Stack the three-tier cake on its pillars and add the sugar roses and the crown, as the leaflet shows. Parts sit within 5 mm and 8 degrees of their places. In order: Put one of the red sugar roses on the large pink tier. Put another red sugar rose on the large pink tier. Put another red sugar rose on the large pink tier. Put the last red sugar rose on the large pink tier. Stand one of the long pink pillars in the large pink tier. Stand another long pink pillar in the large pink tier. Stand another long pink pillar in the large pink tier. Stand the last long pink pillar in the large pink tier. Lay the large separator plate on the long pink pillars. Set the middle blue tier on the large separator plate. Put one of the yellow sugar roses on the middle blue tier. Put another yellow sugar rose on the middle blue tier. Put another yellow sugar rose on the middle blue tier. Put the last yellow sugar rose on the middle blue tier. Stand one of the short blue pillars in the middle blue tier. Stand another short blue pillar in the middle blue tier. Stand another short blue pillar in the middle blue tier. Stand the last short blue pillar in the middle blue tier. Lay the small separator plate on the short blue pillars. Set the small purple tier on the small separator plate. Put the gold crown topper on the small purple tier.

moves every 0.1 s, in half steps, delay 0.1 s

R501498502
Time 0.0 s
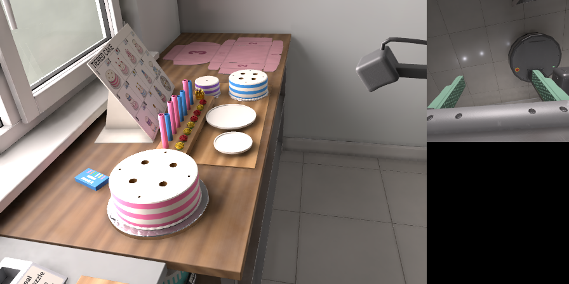C532 R546564313500600500532500595110e614468364

B504498501
B513494504
B526488507
B538482510
B548477512
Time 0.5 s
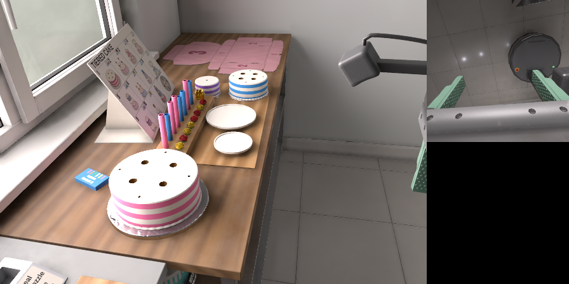C532 R540564318500600500531500595110e606468371

B553475514
B555474515
B553475515
B548478513
R503500501 B540482510
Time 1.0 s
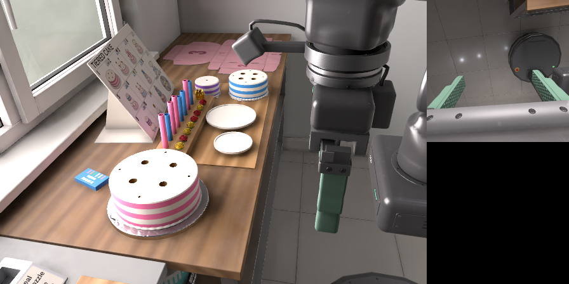C532 R520564335500600500526500597110e584468390

B529487508
B516492505
hold
hold
hold
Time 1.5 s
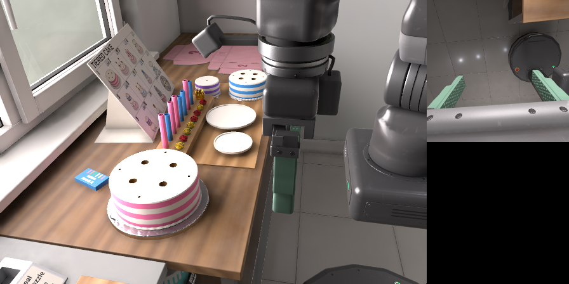C532 R514564339500600500524500597110e577468396

hold
hold
hold
hold
hold
R501506502e500508500
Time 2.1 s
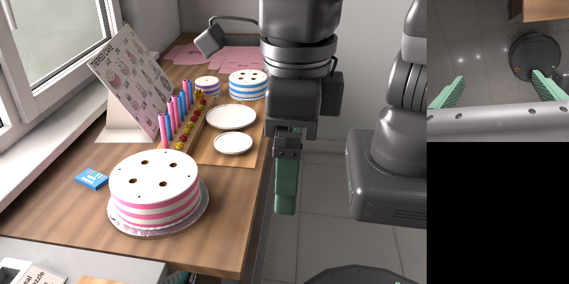C532 R514564339500600500524500597110e577468396

R501520502e500520500
R501534504e500534500
R501546504e499542498
R501552502e497544497
R501546502e499542498
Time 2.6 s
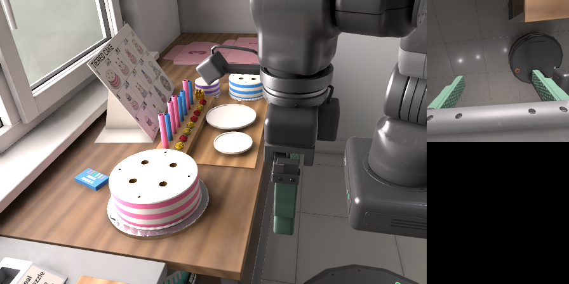C532 R514574339500600500524500597110e577477395

R501538502e500540500
R501536502e501540502
R501540502e500542500
R501542502e500542500
R501538502e500542500
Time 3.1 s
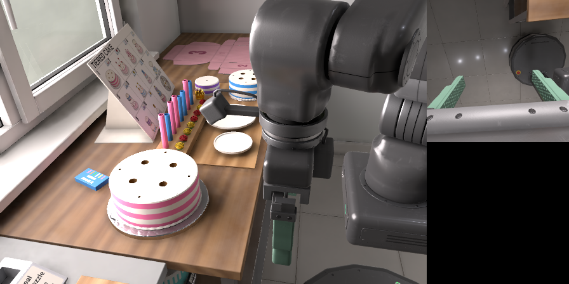C532 R514586339500600500524500597110e577488395

R501532502e503540503
R501520502e504534505
hold
hold
hold
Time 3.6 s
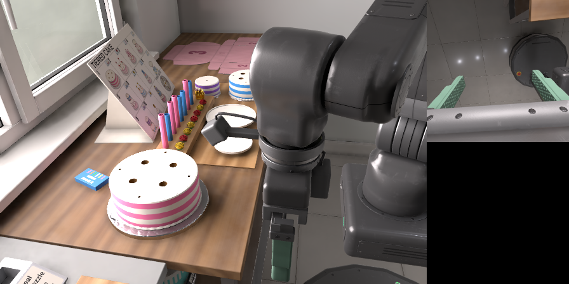C532 R514590339500600500524500597110e577495396

hold
hold
R500482508500500500460
R497464520501500502460
R485466550501500504460
R475482580501500504500
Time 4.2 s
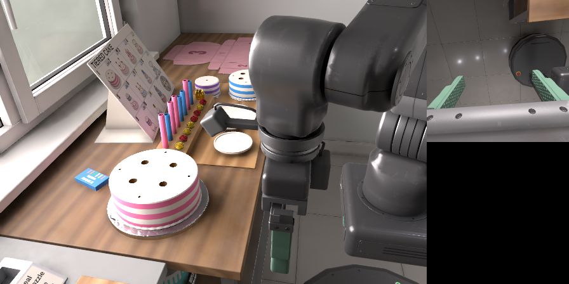C532 R514587341499600500524500597110e579494398

R468498599501500504460
R467510605502500506460
R468516607502500508461
R469518609502500508500
R467520609502500508500
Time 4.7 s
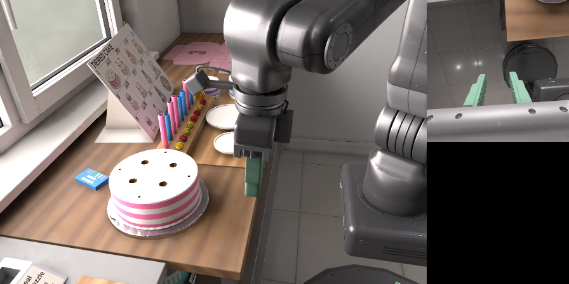C532 R505587368494600501524500597030e583492409

R466522607502500508500
R466524607502500508500
R466524607504500507500
R466524607504500507500
R467524605502500508500
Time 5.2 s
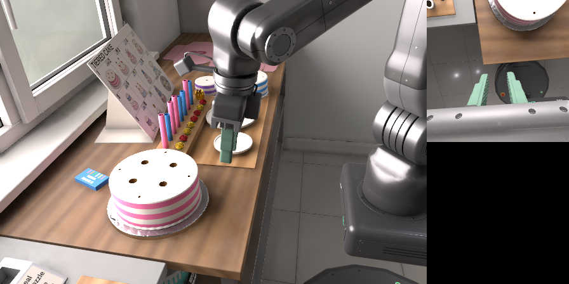C532 R496593397488599503524500597030e582492413

R467524605503500510500
R466526607505500509500
R466526607505500509500
R466526605503500510500
R466528605502500508500
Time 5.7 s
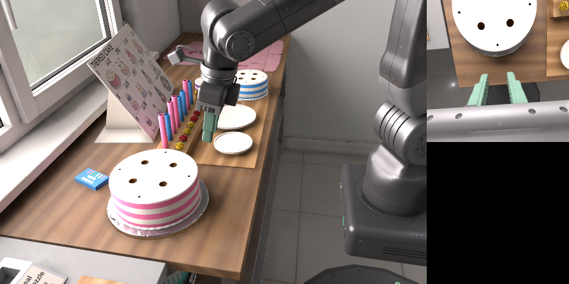C532 R487600425480598504524500597030e575493416

R466528605502500508500
R466528605502502508500
R465528604505502509500
R467530603504500507500
R467532603502500508500
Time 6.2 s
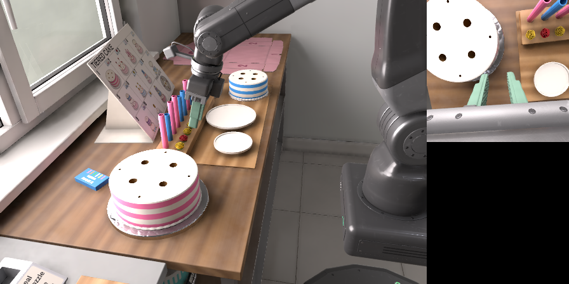C532 R479607451474597506524500597030e564495422

R467534603502500508500
R468536601502500508500
R471544596504500505500
R474550584504500505500
R484552554
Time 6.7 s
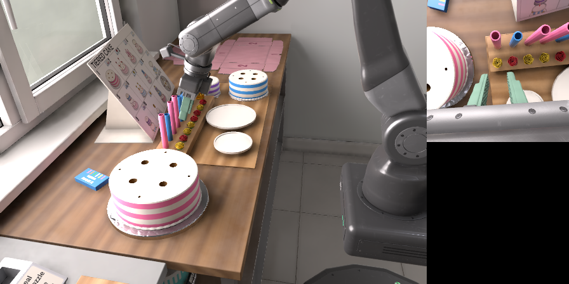C532 R470617478469595507524500597030e548502435

R494546524
R500526506
R500508500
hold
hold
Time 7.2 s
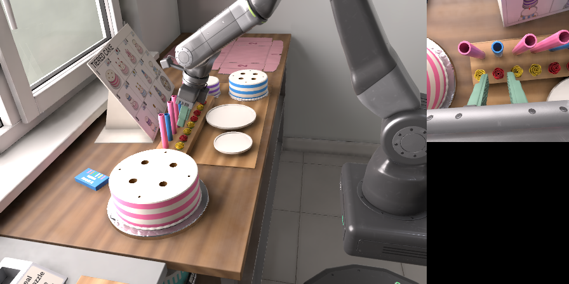C532 R467626486467594508524500597030e541508441

hold
hold
R503498497
hold
hold
R501498498
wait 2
R498520501501500502500
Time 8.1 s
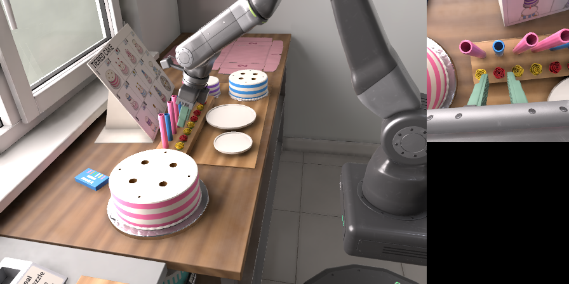C532 R468626486467594508524500597030e541507440

R495542504
R497546503
R500536500
R501532498
R502532499500498500500
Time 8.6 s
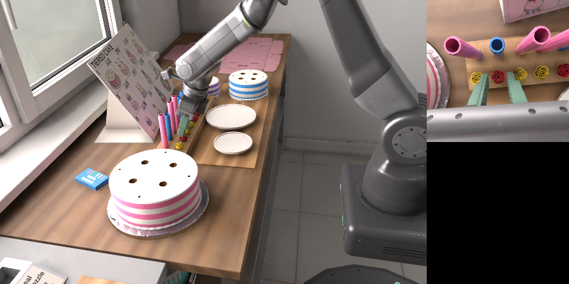C532 R467636486467594508524500597030e535512443

R502524499
R502514499
hold
hold
hold
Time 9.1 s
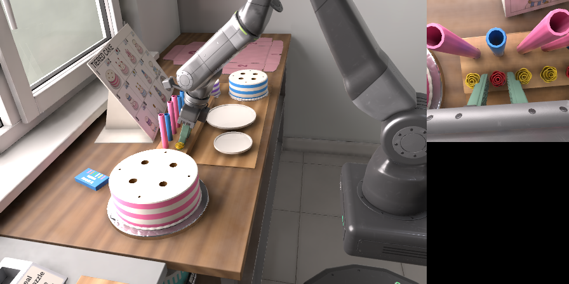C532 R467641486467594508523500597030e532514444

R500498500500500500492
hold
hold
hold
hold
hold
